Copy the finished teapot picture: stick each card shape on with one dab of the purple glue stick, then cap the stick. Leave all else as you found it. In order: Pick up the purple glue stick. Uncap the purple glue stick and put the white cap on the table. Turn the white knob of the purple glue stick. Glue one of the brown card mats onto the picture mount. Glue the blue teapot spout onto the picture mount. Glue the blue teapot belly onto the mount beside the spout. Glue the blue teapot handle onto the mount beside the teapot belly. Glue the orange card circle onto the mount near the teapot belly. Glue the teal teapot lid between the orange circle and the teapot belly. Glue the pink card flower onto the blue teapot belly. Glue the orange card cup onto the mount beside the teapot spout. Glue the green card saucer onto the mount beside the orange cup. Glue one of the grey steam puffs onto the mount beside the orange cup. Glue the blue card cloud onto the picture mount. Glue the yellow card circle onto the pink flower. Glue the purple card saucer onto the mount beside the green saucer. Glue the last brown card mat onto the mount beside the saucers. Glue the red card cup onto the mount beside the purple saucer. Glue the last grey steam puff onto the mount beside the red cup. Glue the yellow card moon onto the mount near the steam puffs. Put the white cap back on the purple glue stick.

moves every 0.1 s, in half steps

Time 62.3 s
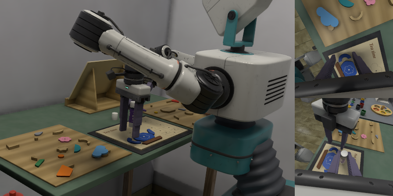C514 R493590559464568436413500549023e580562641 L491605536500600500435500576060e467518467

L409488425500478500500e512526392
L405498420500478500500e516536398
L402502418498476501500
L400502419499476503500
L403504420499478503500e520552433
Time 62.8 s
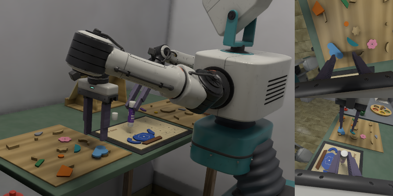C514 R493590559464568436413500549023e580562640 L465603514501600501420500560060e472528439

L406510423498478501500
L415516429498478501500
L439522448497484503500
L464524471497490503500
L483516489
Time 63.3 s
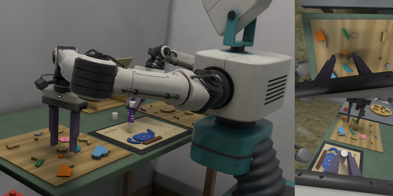C514 R493590559464568436413500549023e580561640 L446608499500600500411500546060e476538429

hold
hold
hold
R500518500 L500514500
R501536502 L498528501e496516501
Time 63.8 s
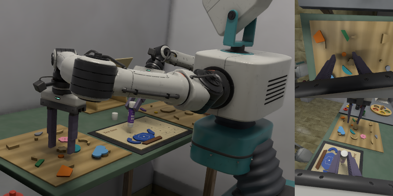C514 R493592559464568436413500549023e580562640 L446610498500600500411500546060e476538430

R501534502 L500530500
R500520500 L500520500
R500508500 L500510500
R500504500
hold
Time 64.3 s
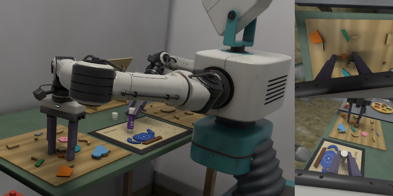C514 R493597560464568436413500549023e581565640 L446614498500600500411500546060e475540430

hold
L500500500500500500460
L500500500500500500460
L500500500500500500460
hold
L500500500500500500474
hold
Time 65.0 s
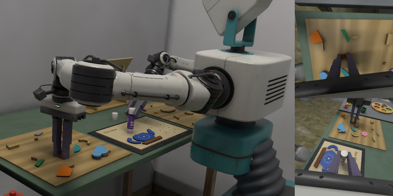C514 R493597560464568436413500549023e581565640 L446614498500600500411500546020e475540430

hold
hold
hold
hold
R500496500 L500492500500500500494
R500484500 L500480500
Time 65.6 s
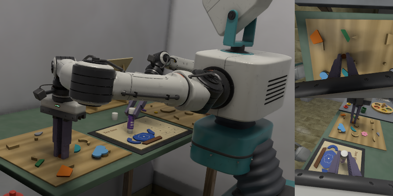C514 R493596560464568436413500549023e581565640 L446614498500600500411500546017e475540429

R511468513 L509462514500504500500
R530456540e537472521 L527446539500512500500
R547462566 L549450565499518498500
R560484578 L565474585499520498500e472456563
R555500569 L571494597500522500500
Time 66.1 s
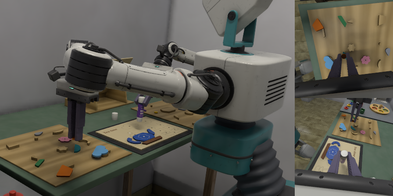C514 R502588572463568437413500550023e594560645 L456603512500600500417500556017e471533438

R537502550 L574500599500522500500
R518502527 L576502598502522499500
R508502510 L575502601502522499500
L575502601501522497500e488472607
L575502601501522497500e496476612
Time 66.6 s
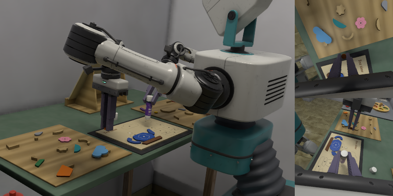C514 R508589580464568436413500549023e601561647 L477603539500600499431501572017e465524467

L571506597502522499500e502488610
L568514593502522499500e508494605
L555520576504518499500
L534524547504512499500
L516518522502506499500
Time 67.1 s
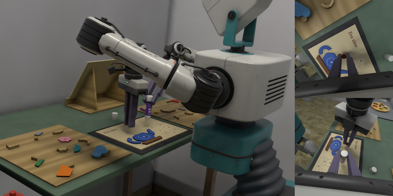C514 R508589580464568436413500549023e601561647 L493607561500600499445500584017e467523492

L505508507
hold
hold
hold
L501516502
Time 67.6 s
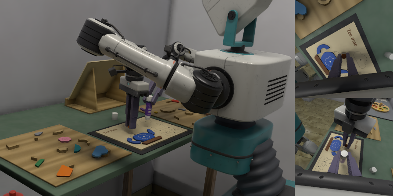C514 R508589579464568436413500549023e601561647 L494608561500600500446500584017e467524493

L499530503
L498528501
L500518500
L500510500
hold
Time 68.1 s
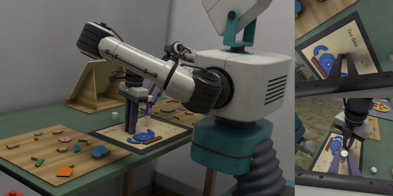C514 R508589579464568436413500549023e601561647 L494614562500600500446500584017e467526495

hold
L500502500500500500510
L500500500500500500507
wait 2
L500496500
L500490500
L500474500
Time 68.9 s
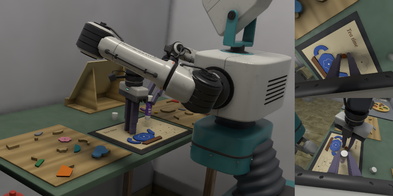C514 R508589579464568436413500549023e601561647 L494613562500600500446500584024e467526494

L500462500
L500472500
hold
hold
hold
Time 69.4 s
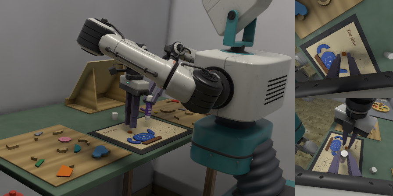C514 R508589579464568436413500549023e601561647 L494608562500600500446500584024e467523493

R493500488 L489494487500504500540
R485502471 L474488469500508500540
R475504449 L454486442500514500540
R469504432 L435488421500520500540
R466506425 L425492410500524500540
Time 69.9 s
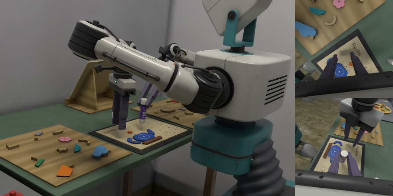C514 R502590567464568436413500549023e592561645 L481605547500600500457500590058e465524478

R468506429 L423494405500524500523e500518389
R476504447 L423496405500524500500e510518392
R484500468 L421498405498524501500
R493500486 L425506410498524501500
L432514418498522501500
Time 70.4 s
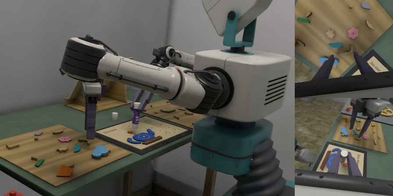C514 R497590556464568436413500549023e582561641 L460605522501600501479500598070e467532449

L451520441499516503500
L473522467499510503500
L489514487
hold
hold
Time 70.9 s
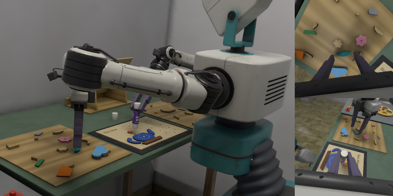C514 R497590557464568436413500549023e582561641 L455608515500600500485500599070e469536441

hold
R500518500 L501516502
R500536500 L503530501
R498532501 L502530499
R500520500 L500520500
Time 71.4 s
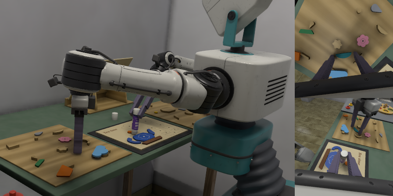C514 R497596557464568436413500549023e582564641 L455614515500600500485500599070e469537442

R500510500 L500510500
hold
hold
hold
L500500500500500500483
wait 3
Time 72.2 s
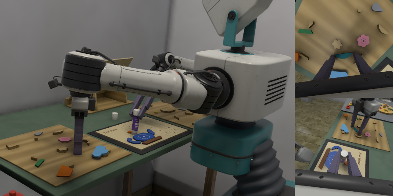C514 R497597557464568436413500549023e583564641 L455614515500600500485500599057e468538442

hold
L498500501500500500494
R500498500 L498492501
R500488500 L500480500
R508470510 L503468503500516500500e503484501
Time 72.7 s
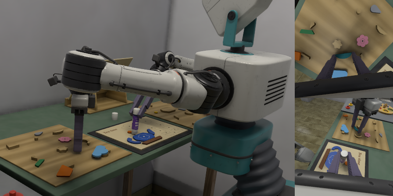C514 R497595557464568436413500549023e582564641 L455611515500600500487500599057e469537442

R524456530 L510458509500544500500e501480504
R541462553 L518460519500568500500e498482511
R554478572 L527472528499584498500
R560494578 L534484535499592498500
R560502576 L536492536500592500500
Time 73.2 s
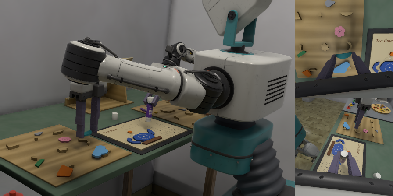C514 R510588574463568436413500550023e599561646 L462603522500600500557500582057e467533447

R548504563 L537496538500592500500e489492534
R533502543 L537498538502592499500e491488535
R517502524 L537500538502592499500
L537502538502594499500
L537502538500594500500
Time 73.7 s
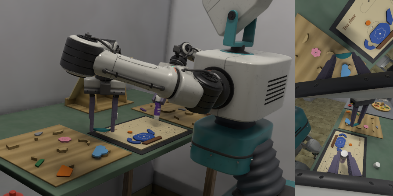C514 R517589582464568436413500549023e611561647 L472603533500600500600500507057e465531457

R500500500 L537500538500592500500
L537500538500592500500e493496545
L537500538502592499500e495496546
L537500538502592499500e497498544
L537502538500592500500e496502548
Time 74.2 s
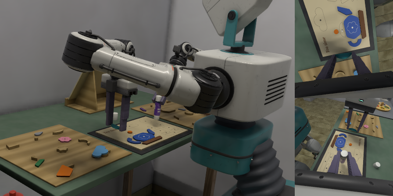C514 R517589582464568436413500549023e611561647 L483603543500600500568500427057e463531469

L537502538500592500500e498500547
L537502538499594498500
L537504538499594498500
L535506538502592499500
L534512535502590499500
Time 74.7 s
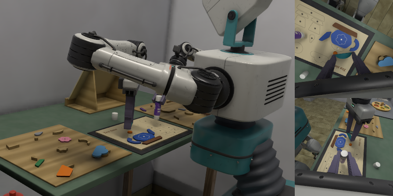C514 R517589582464568436413500549023e611561647 L493605554500600500485500401057e463532484

L532518531502588499500e505510543
L524520525502572499500
L514516516501548502500
L506510506501526502500
L503504501500510500500
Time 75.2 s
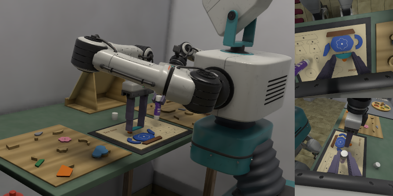C514 R517589582464568436413500549023e611561647 L498609558500600500440500420057e464535492

hold
L500500500500500500500
hold
L498508501
L498522501
L498528501
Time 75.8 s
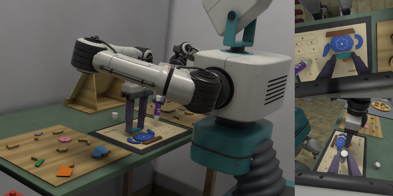C514 R517589582464568436413500549023e611561647 L498611558500600500440500420057e463537492

L500524500
L500514500
hold
hold
L500502500500502500510
L500500500500502500507
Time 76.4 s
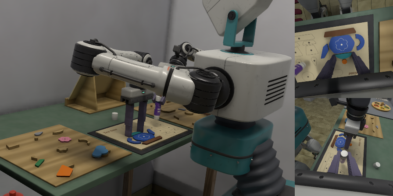C514 R517589582464568436413500549023e611561647 L498614558500600500439500421057e463538492

hold
R499500498 L500500500500500500500
R495500487 L500498500
R490500472e481494500 L500492500
R482502451 L500482500
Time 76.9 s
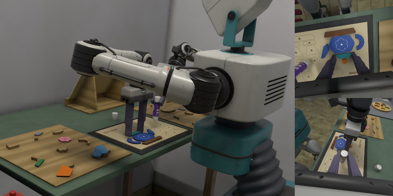C514 R515589578464568436413500549023e609561647 L498613558500600500439500421057e463538492

R477502432 L495470498500498500500
R473502420 L469460486500486500500
R471502419 L440454471500472500500
R471502421 L417468460500462500500
R476502428 L402488453500458500500e494500424
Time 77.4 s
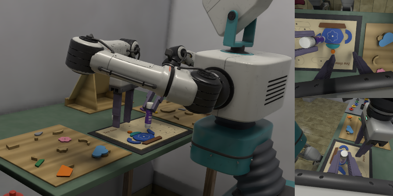C514 R508590558464568436413500549023e591561645 L486604553500600500455500411064e462535481

R481502447 L394498449500458500500e497502422
R488502468 L394500447500458500500e501504434
R495500485 L395502446498456501500
L396502448498456501500
L401510451500460500500
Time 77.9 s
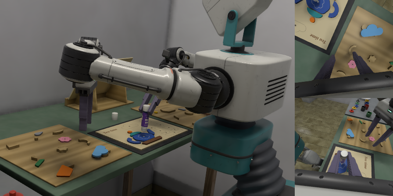C514 R505590550464568436413500549023e584560642 L453604537501600500500500400064e462536464

L409516454501464502500
L435522468499472503500
L465522485499482503500
L485514495
hold
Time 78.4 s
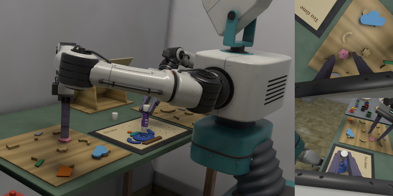C514 R505590550464568436413500549023e584560642 L441608531500600500518500402064e462540459

L500500500500500500500
hold
hold
R500516500 L500514500
R500532500 L500528500
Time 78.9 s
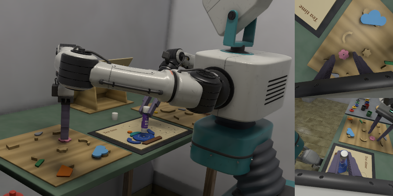C514 R505592550464568436413500549023e584561642 L441611531500600500518500402064e462540459

R498528501 L500528500
R500516500 L500520500
R500508500 L500510500
hold
R500504500502500499500
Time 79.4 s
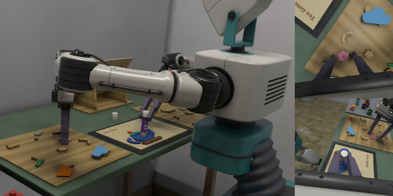C514 R505595550464568436413500549023e585563642 L441614531500600500518500402064e462542459

hold
hold
L500500500500500500471
hold
hold
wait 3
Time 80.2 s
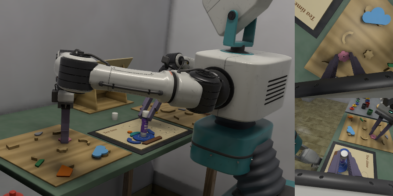C514 R505595550464568436413500549023e585563642 L441614531500600500518500402038e462542459

L498500501500500500494
hold
R500502500 L500498500
R500492500 L500488500
R503480503 L505472502
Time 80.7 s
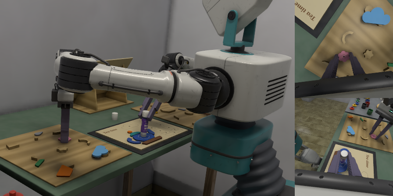C514 R505595550464569437413500549023e584563642 L441613531500600500518500402038e462542459

R519466523 L534452511500496500500e502474506
R537462548 L565444521500494500500e503468508
R550476567 L596462531498492501500e501476515
R553494570 L615488537499490498500e498486529
R541502553 L623500540499490498500e497486537
